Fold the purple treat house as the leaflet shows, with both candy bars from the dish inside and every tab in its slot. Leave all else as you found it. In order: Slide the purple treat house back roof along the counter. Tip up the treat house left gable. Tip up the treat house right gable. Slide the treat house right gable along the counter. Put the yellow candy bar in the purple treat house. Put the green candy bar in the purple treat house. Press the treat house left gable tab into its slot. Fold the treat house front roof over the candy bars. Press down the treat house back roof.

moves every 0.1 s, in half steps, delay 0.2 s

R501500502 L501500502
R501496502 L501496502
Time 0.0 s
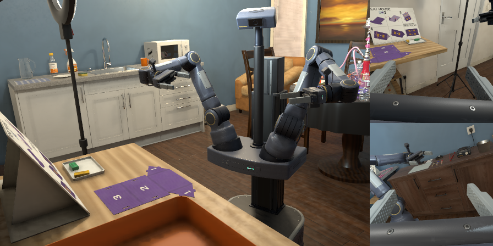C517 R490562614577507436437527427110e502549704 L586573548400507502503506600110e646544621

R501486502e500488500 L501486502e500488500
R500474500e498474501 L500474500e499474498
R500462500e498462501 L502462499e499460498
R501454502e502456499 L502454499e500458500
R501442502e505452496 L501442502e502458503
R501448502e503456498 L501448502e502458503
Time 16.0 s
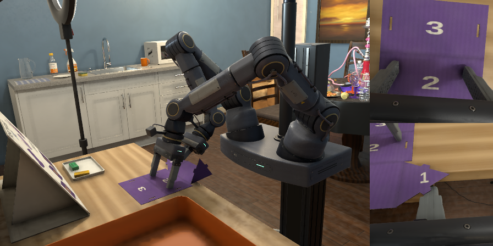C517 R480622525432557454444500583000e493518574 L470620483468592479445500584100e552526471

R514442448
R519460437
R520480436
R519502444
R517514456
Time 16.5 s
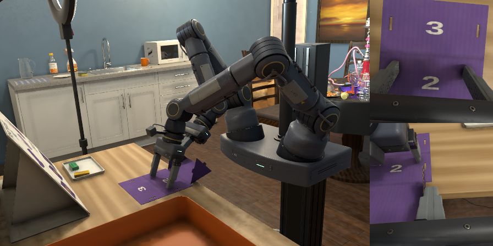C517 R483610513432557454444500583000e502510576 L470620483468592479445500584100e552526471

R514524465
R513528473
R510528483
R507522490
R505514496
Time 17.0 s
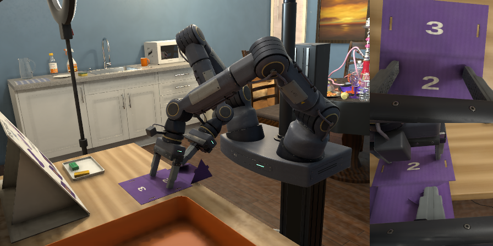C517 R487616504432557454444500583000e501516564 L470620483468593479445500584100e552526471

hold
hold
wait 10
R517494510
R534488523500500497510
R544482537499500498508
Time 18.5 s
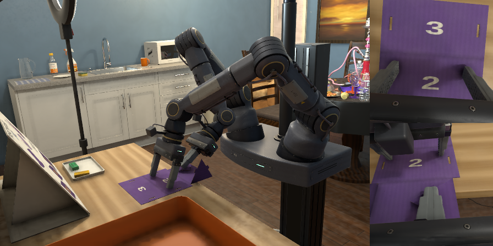C517 R487617504432557454444500583000e501517562 L470620483468592479445500584100e552526471

R545482549500500500518 L507504503
R539484558 L508478504
R530486562500500500521 L511446505
R498494546 L515418504
R466502522 L524412500498500501487
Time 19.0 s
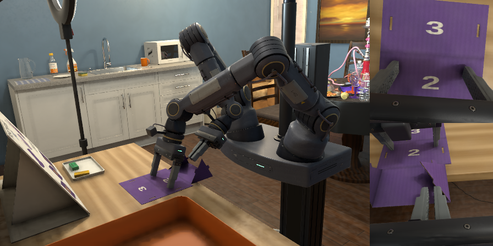C517 R497613515432557454444500583006e505512566 L471617483469593479445500584100e554524471

R452510495 L546430482496504508500
R452510478 L570444464493508515474
R458510473 L590462450491510519500
R465508476500500500471 L596472448491510519462
R479506485 L596478448491512519500
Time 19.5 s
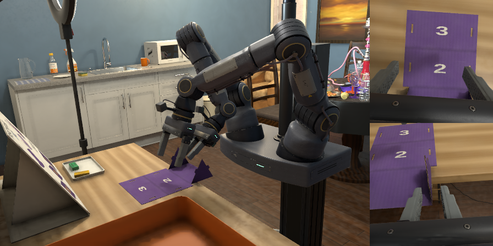C517 R488615516432557454444500583028e500513570 L482599479461589478448499586093e576511470

L594478449491512519478
L594478449491510519500
L593478448490510517487
L588478451490510517500
L580482457492508516500
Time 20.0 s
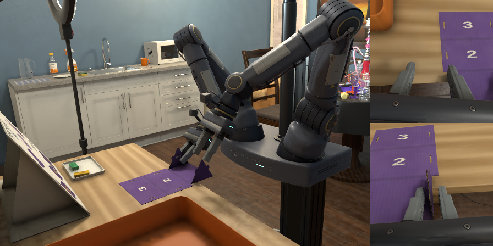C517 R485616514432558454444500583007e499514570 L507593465444579475457498590043e607502477

L564486469494506512489
L540490481496504508500
L519492489
L514496492498502501500
L515496494500502503500
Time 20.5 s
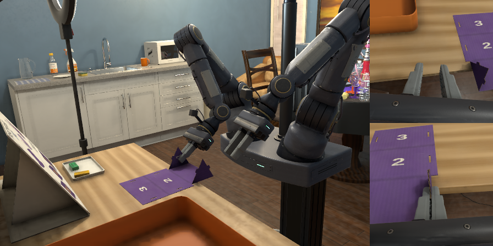C517 R485616514432558454444500583001e499514570 L523590457434571474463499593026e620499489

L516496496500502503500
L514492492498502504500
L514492492497504502500
L515494494e524506495
L516496496500502503500e526510491
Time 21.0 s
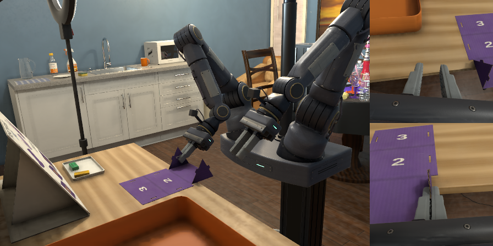C517 R485616514432558454444500583001e499514570 L527589454432569474464500593026e623499492

L517496493498502504500
L517496493498502504500
hold
hold
L501500502
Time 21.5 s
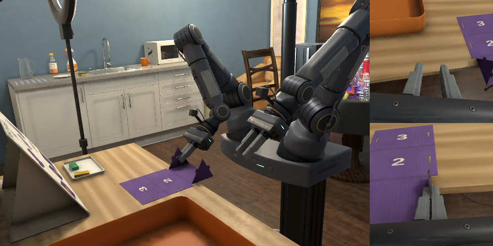C517 R485616514432558454444500583001e499514570 L530588452430567474466500594026e629501491

hold
hold
B507500500
B522500500
B537500500
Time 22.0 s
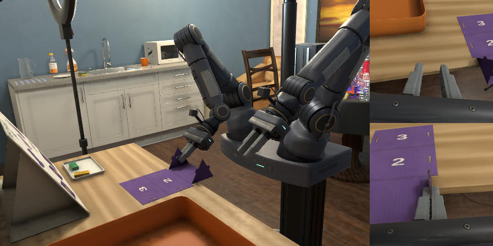C517 R484616513432557454444500583001e498514570 L530588452430567474466500594026e629501490

R493504497 B545500499
B543500499
B533500500
B516500500
hold
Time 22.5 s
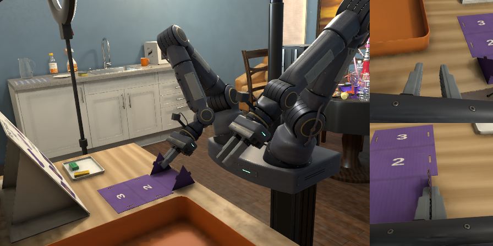C517 R467616502432558454444500583001e482514559 L513588440430567475466500594026e612501479

hold
hold
hold
hold
hold
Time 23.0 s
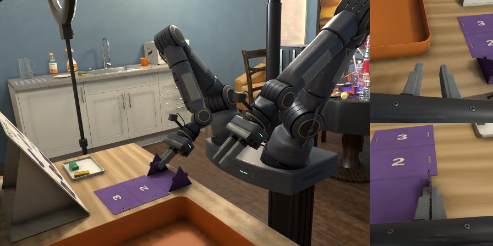C517 R467616502432558454444500583001e481514558 L512588440430567475466500594026e611501478

hold
R501498502500500500524
hold
hold
hold
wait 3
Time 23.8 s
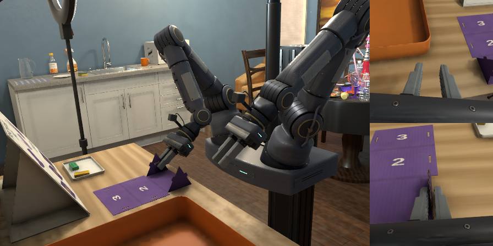C517 R467616502432558454444500583023e481514559 L512588440430567475466500594026e611501478

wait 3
R511496509
R531486522
R549478534
R554474537
R548466532
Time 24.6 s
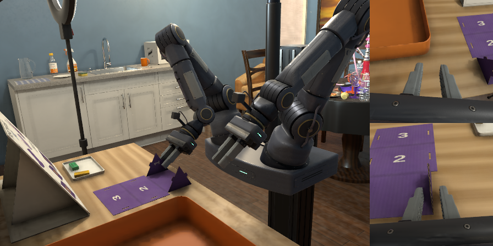C517 R472613506432558454444500583025e484512560 L512588440430567475466500594026e611501478

R530448521
R505432511
R481424504500502500500
R453442500500504500504
R422474495500506497500
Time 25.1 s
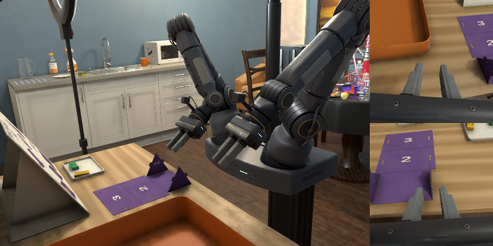C517 R477600510432558455444500583025e495502576 L512588441430567475466500594026e611501478

R397504493500508497507
R389516494502508499500
R392518494502508499500
R394518493502508499500
R391520492502508499505
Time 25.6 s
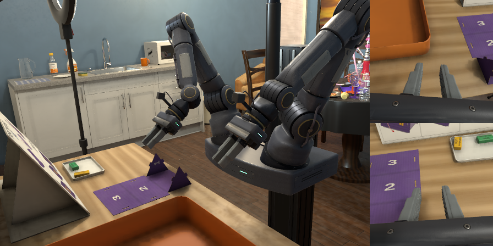C517 R452599508430559460450500587032e490504582 L512588440430567475466500594026e611501478

R391518492500508500500
R391518492499508498503
R394518493500508497500
R397516493502508499500
R401516493500508500500
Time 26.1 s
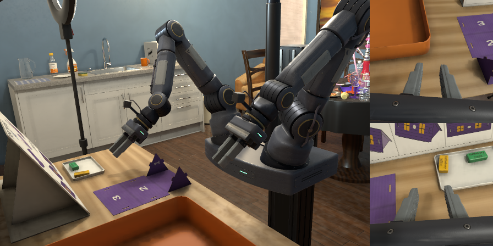C517 R423604505429561465456500590040e480511577 L512588440430567474466500594026e611501478

R426512494
R462506498500502500500
R492500499500500500503
hold
hold
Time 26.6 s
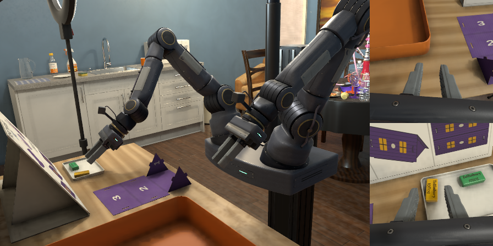C517 R408607504428562468460500592040e474516573 L512588440430567474466500594026e611501479

R501500502
hold
hold
R484510495500510500500
R469522488500518500500
R468530486500516500500
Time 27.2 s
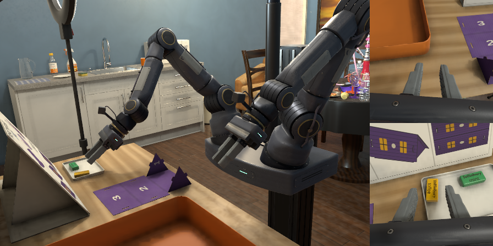C517 R406607504427562470462500592043e473517572 L512588441430567474466500594026e611501478

R478528494501510502500
R487528499
R494524499
R497514500
hold
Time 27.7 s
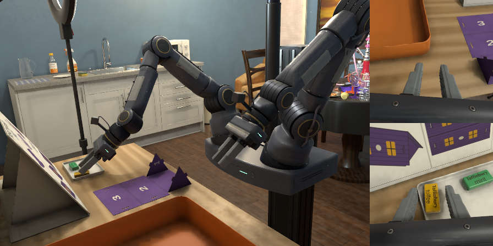C517 R401615501425562477470499595043e468524565 L512588440430567474466500594026e611501479

hold
R503498500500500500477
hold
R501498502
hold
hold
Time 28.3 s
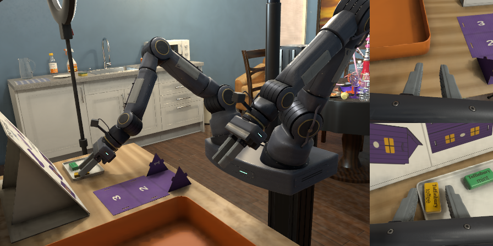C517 R401616501425562477470499595037e468524565 L512588440430567475466500594026e611501479

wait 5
R500498503
hold
hold
hold
R504466502
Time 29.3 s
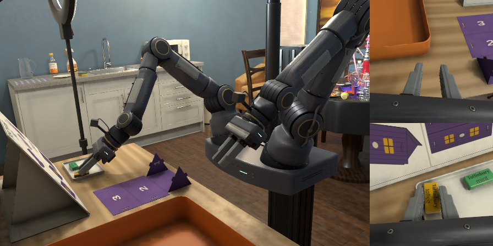C517 R400616501425562477470500595023e468524565 L512588440430567475466500594026e611501479

R507432503
R512408503
R520412503499498498500
R546426496500494500500
R576444492500492500500
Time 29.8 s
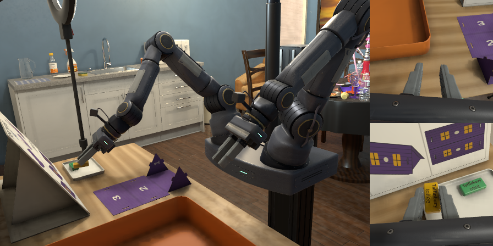C517 R402602502425562476470500595023e475515570 L512588440430567475466500594026e611501479

R599472487500490500500
R612488484500488500500
R616498483500488500500
R616500483500488500500
R619500483500486500500
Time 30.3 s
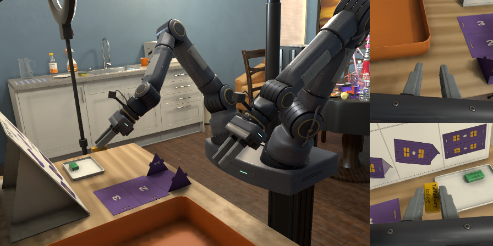C517 R425593499427561470461500592023e486507575 L512588440430567475466500594026e611501478

R620500482500486500500
R620500482500486500500
R619500483500488500500
R614504484499488498500
R610514485499486498500
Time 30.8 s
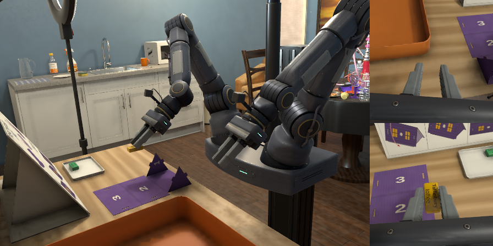C517 R456593494431561461450500587023e493503574 L512588440430567475466500594026e611501478

R573538492
R535558497
R509544499
hold
hold
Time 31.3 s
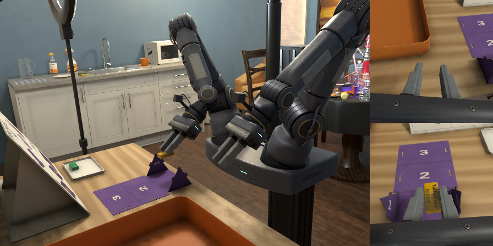C517 R474601491434562456445500583023e493506563 L512588440430567475466500594026e611501478

hold
R487528509
R476554515500498500500
R479558512
R492542506
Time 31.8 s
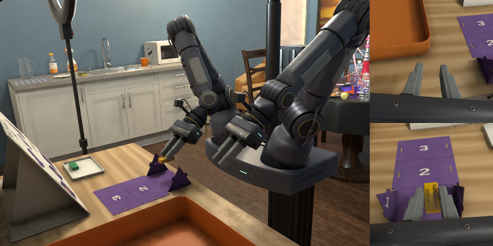C517 R473606492434562456445500583023e490508560 L513588440430567475466500594026e611501478

R500532503
R500528503500500500510
R500518503500500500509
hold
hold
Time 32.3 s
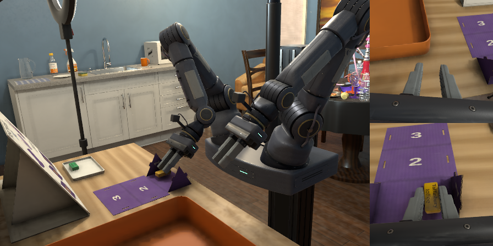C517 R471616493435562456444500583023e486514553 L512588440430567475466500594026e611501478

hold
hold
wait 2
R502470503
R506440505
R507420507
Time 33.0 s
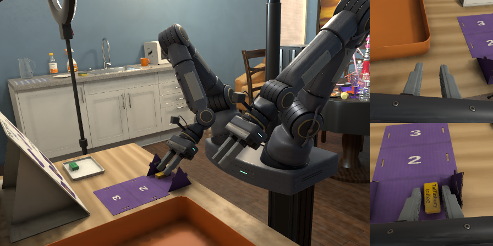C517 R471616493435562456444500583032e486512555 L512588440430567475466500594026e611501478

R501418509500500500504
R475430516
R444450525500500500509
R417478532
R404502537500502500513
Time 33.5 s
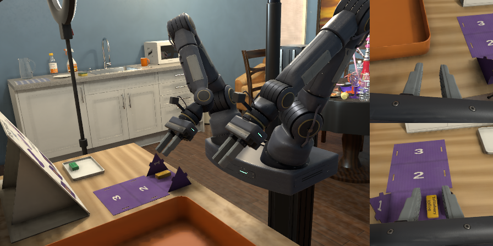C517 R468598496435562456444500583032e494503574 L513588440430567475466500594026e611501478

R401514537
R403514536500500500505
R401514537
R401514537498500501505
R399514538
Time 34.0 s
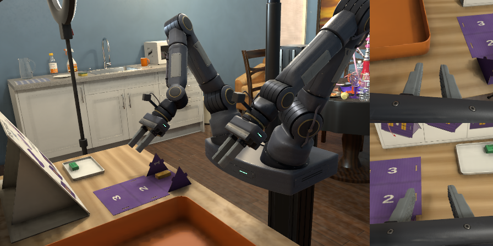C517 R443599504435562456444500583050e488505582 L512588440430567475466500594026e611501478

R404514537500500500504
R404514537
R401514537501502502505
R401514537
R404512535498500501504
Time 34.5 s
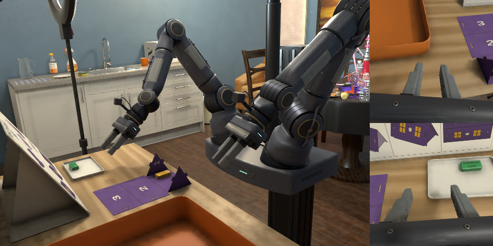C517 R416603513435562456444500583064e480510586 L512588440430567475466500594026e611501478

R407512535
R419510531
R451504518
R483500507
hold
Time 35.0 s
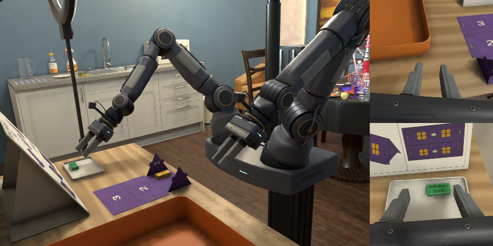C517 R393607522435562456444500583068e471518589 L512588441430567474466500594026e611501479

R503498500
hold
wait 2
R502498499
hold
hold
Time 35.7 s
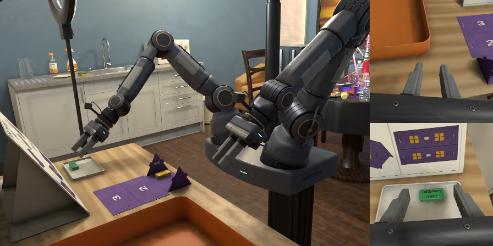C517 R392607522434561456444500583068e471518589 L512588441430567474466500594026e611501478

hold
R491516494
R482532486
R479540485
R487534489500500500500
R494528495
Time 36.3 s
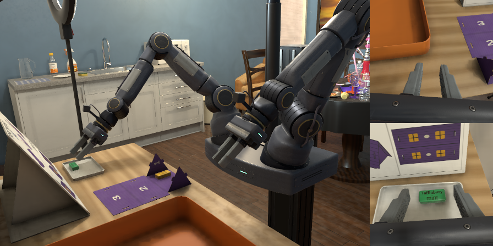C517 R389611520434562456445500583068e466523587 L512588441430567474466500594026e611501478

R496522498
R499512498
hold
R501500502
R501498502500500500478
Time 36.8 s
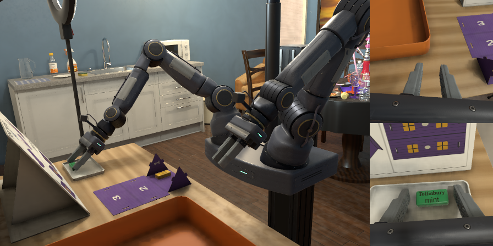C517 R387617518434562456445500583068e463527587 L512588441430567474466500594026e611501479

hold
hold
hold
hold
hold
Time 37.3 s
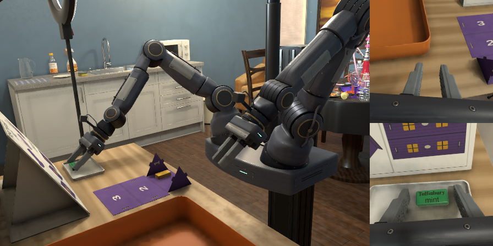C517 R387617518435562456445500583058e463527587 L512588441430567474466500594026e611501479

hold
hold
R505468504
R511436505
R526418498
R545426490
